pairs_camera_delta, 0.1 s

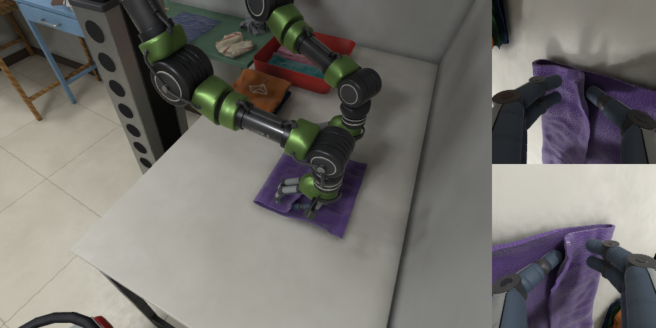R 110 96 745, -48 36 80, -81 -53 -25, 29, tips 0 -24 145, 12 22 146, -12 22 147. L 211 -51 871, -48 36 80, 75 65 15, 29, tips 0 24 145, 12 -23 147, -12 -22 147. Base. Camera 659, 0 -65 -76

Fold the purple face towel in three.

R: position x=+2 y=+0 z=-1 rotation rx=-1.4 ry=+2.2 rz=-1.9 grip=+1 thumb thumb_x=+0 thumb_y=+0 thumb_z=+0 index index_x=+0 index_y=+0 index_z=+0 middle middle_x=+0 middle_y=+1 middle_z=+0 | L: position x=+2 y=+1 z=-2 rotation rx=-1.4 ry=+1.9 rz=-1.6 thumb thumb_x=+0 thumb_y=+0 thumb_z=+0 index index_x=+0 index_y=+0 index_z=+0 middle middle_x=+0 middle_y=+0 middle_z=+0 | base forward=+0 left=+0 turn_left=+0.0
